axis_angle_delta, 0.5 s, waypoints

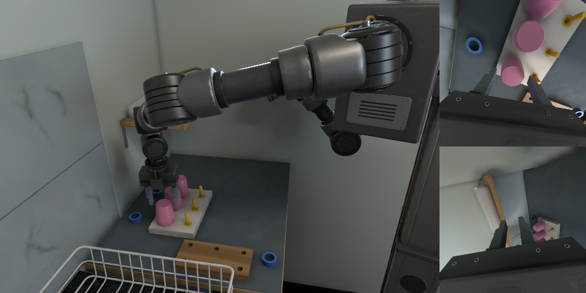R 522 -156 1172, 82 27 -50, -47 -15 -87, 25. L 595 282 943, 3 -6 -100, -88 -47 0, 66. Base. Camera -3 888 1531, 48 -76 -44, -86 -52 -3

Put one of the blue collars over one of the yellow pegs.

right position: 0.0 0.0 0.0
left position: -7.2 -0.5 3.0; rotation: 0.15 0.09 0.99 3.9; gripper: 6.2
base: 0.0 0.0 0.0
